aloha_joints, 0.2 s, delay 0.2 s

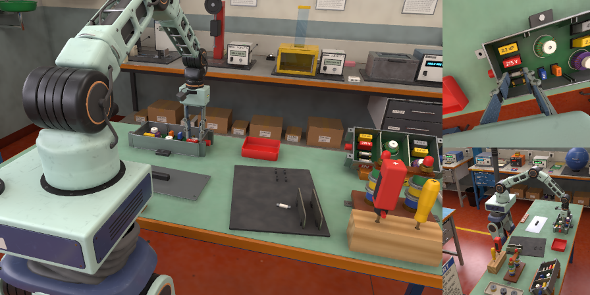R joints -2 58 -6 74 7 49 -5, 634 -18 48, -1 0 -100, 1 100 0, 37. Torso joints 446. Base. Camera -426 -371 555, 87 20 -45, 24 -97 3
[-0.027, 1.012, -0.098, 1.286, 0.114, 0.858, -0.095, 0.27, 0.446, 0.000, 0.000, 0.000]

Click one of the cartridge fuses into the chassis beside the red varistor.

[-0.026, 1.017, -0.097, 1.288, 0.114, 0.851, -0.095, 0.34, 0.445, 0.000, 0.000, 0.000]
